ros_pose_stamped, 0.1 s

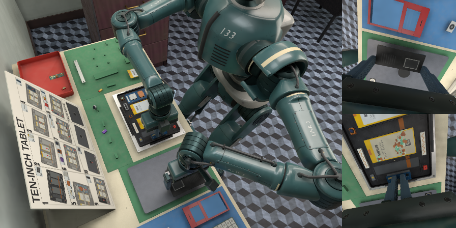R 360 122 887, 0 0 -100, -100 -1 0, 8. L 359 314 916, 0 0 -100, 100 1 0, 109. Base. Camera 557 536 1693, -28 -48 -83, -90 43 5
right_pose: {position: {x: 0.3605, y: 0.1220, z: 0.8868}, orientation: {x: 0.709, y: -0.705, z: -0.001, w: 0.000}}
right_gripper: {position: 0.0077}
left_pose: {position: {x: 0.3594, y: 0.3139, z: 0.9163}, orientation: {x: 0.705, y: 0.709, z: -0.001, w: 0.002}}
left_gripper: {position: 0.1090}
base: {forward: 0.0000, left: 0.0000, turn_left: 0.000}

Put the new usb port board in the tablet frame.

right_pose: {position: {x: 0.3606, y: 0.1215, z: 0.8859}, orientation: {x: 0.709, y: -0.705, z: -0.001, w: 0.000}}
right_gripper: {position: 0.0000}
left_pose: {position: {x: 0.3593, y: 0.3141, z: 0.9163}, orientation: {x: 0.705, y: 0.709, z: -0.001, w: 0.002}}
left_gripper: {position: 0.1000}
base: {forward: 0.0001, left: 0.0001, turn_left: 0.000}
